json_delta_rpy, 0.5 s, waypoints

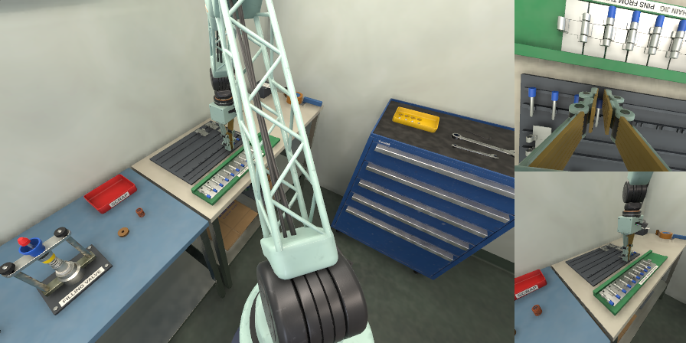R 666 -505 40, 0 0 -100, -4 100 0, 10. Camera 28 143 726, 42 -58 -70, -81 -58 0

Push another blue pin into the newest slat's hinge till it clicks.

{"arm": {"position": {"x": -66.2, "y": -10.4, "z": 30.0}, "rotation": {"roll": 0.0, "pitch": -0.1, "yaw": -0.3}, "grip": 0.00}}
